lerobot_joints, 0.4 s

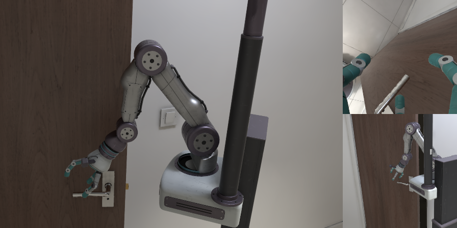R joints -26 29 145 -30 67, 388 160 1110, 53 26 -81, 68 -70 23, 86, tips 0 -50 123, 43 25 123, -43 25 123. Torso joints 820. Camera -112 1035 1741, 24 -90 -36, -96 -28 8
{"j1.pos": -25.7, "j2.pos": 28.8, "j3.pos": 144.7, "j4.pos": -29.7, "j5.pos": 67.5, "grip.pos": 72, "thumb_x.pos": 0.0, "thumb_y.pos": -49.7, "thumb_z.pos": 122.9, "index_x.pos": 42.6, "index_y.pos": 24.6, "index_z.pos": 123.1, "middle_x.pos": -42.8, "middle_y.pos": 24.7, "middle_z.pos": 123.5, "t1.pos": 819.8}

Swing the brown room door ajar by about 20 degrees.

{"j1.pos": -34.4, "j2.pos": 25.1, "j3.pos": 143.1, "j4.pos": -24.6, "j5.pos": 67.9, "grip.pos": 73, "thumb_x.pos": 0.0, "thumb_y.pos": -50.5, "thumb_z.pos": 122.7, "index_x.pos": 43.3, "index_y.pos": 25.0, "index_z.pos": 123.0, "middle_x.pos": -43.6, "middle_y.pos": 25.2, "middle_z.pos": 123.3, "t1.pos": 819.8}
